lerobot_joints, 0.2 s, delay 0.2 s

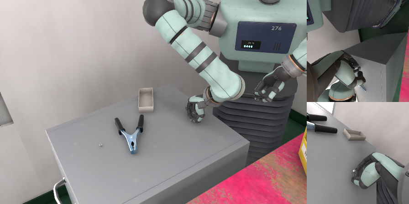R joints 123 47 -118 109 -100 107 0, 438 -200 0, 14 -15 -98, -73 -68 0, 0, tips 15 31 90, 16 44 91, 5 33 55. L joints 97 58 -67 126 107 -59 -67, 449 -9 108, 64 -45 -63, 76 48 43, 7, tips 14 -25 90, 15 -54 92, 5 -37 62. Torso joints 131. Camera 1146 -91 570, -78 -26 -57, -29 96 -5
{"right_j1.pos": 122.8, "right_j2.pos": 46.7, "right_j3.pos": -118.3, "right_j4.pos": 109.1, "right_j5.pos": -99.8, "right_j6.pos": 106.7, "right_j7.pos": -0.4, "right_grip.pos": 0, "right_thumb_x.pos": 14.9, "right_thumb_y.pos": 30.6, "right_thumb_z.pos": 89.8, "right_index_x.pos": 15.9, "right_index_y.pos": 44.0, "right_index_z.pos": 91.2, "right_middle_x.pos": 4.8, "right_middle_y.pos": 33.4, "right_middle_z.pos": 54.7, "left_j1.pos": 96.7, "left_j2.pos": 58.4, "left_j3.pos": -67.4, "left_j4.pos": 126.2, "left_j5.pos": 107.3, "left_j6.pos": -58.6, "left_j7.pos": -66.8, "left_grip.pos": 9, "left_thumb_x.pos": 14.1, "left_thumb_y.pos": -25.1, "left_thumb_z.pos": 90.1, "left_index_x.pos": 14.6, "left_index_y.pos": -53.5, "left_index_z.pos": 92.0, "left_middle_x.pos": 5.2, "left_middle_y.pos": -36.7, "left_middle_z.pos": 62.2, "t1.pos": 131.1}

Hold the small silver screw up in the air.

{"right_j1.pos": 122.7, "right_j2.pos": 46.6, "right_j3.pos": -118.3, "right_j4.pos": 109.0, "right_j5.pos": -99.8, "right_j6.pos": 106.6, "right_j7.pos": -0.4, "right_grip.pos": 2, "right_thumb_x.pos": 14.8, "right_thumb_y.pos": 25.2, "right_thumb_z.pos": 90.0, "right_index_x.pos": 15.4, "right_index_y.pos": 49.9, "right_index_z.pos": 91.4, "right_middle_x.pos": 4.7, "right_middle_y.pos": 33.9, "right_middle_z.pos": 56.2, "left_j1.pos": 96.7, "left_j2.pos": 58.4, "left_j3.pos": -67.4, "left_j4.pos": 126.2, "left_j5.pos": 107.3, "left_j6.pos": -58.6, "left_j7.pos": -66.8, "left_grip.pos": 10, "left_thumb_x.pos": 14.1, "left_thumb_y.pos": -24.9, "left_thumb_z.pos": 90.1, "left_index_x.pos": 14.2, "left_index_y.pos": -53.6, "left_index_z.pos": 92.0, "left_middle_x.pos": 5.2, "left_middle_y.pos": -36.8, "left_middle_z.pos": 61.6, "t1.pos": 131.1}
